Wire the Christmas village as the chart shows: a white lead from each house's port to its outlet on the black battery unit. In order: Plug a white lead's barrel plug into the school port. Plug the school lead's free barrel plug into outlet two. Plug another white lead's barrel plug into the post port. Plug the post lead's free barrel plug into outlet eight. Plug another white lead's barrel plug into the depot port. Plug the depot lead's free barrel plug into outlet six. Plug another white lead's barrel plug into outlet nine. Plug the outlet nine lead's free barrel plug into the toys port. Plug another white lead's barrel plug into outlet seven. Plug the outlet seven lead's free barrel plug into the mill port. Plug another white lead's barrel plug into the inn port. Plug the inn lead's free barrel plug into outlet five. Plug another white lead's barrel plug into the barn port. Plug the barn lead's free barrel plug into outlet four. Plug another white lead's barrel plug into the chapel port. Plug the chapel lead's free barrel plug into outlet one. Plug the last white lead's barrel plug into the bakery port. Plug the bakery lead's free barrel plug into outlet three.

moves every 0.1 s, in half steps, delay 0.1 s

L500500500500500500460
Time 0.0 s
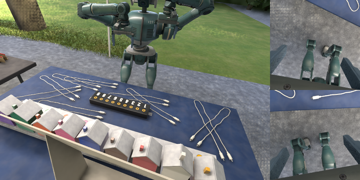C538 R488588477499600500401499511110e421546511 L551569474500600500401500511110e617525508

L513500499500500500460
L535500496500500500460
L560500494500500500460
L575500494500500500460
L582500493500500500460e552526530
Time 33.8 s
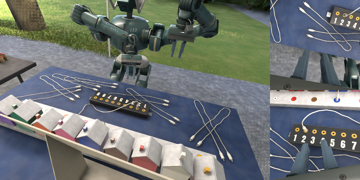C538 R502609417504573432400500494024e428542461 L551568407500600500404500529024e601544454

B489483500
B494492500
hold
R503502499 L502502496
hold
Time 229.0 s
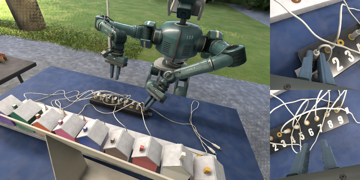C538 R481609411490597480411500545024e452559489 L523639386443573462445500583011e619561399

L501508503501500498500
L500504500
L500500500502500501500
L500498500
hold
hold
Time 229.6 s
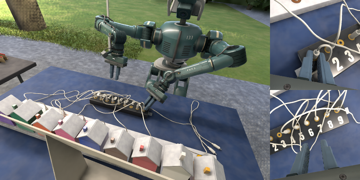C538 R481609411490597480411500545024e452559489 L523639386443573462444500583011e620561399

hold
hold
hold
L500496500
hold
hold
L500496500498500499513
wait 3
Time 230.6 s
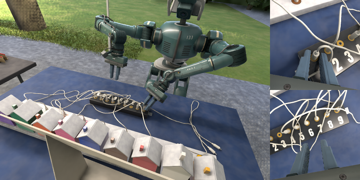C538 R481609411490597480411500545024e452559489 L523638386444573462445500583024e619561399

L508492506e508486501
L523470517e523472502
L534446522503504497500e536446507
L538428523506512492500e537418521
L540432513510520483500e534412528
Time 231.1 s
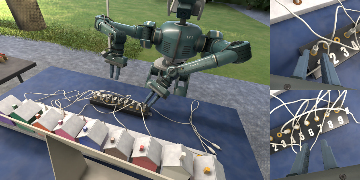C538 R481609411490597480411500545024e452559489 L528630389444575464447500585024e626549402

L541452496512524477500
L542466479513526475500e540482504
L551480470513532471500e546530485
L561488461512538464500e537544481
L565494457511540461500e513534486
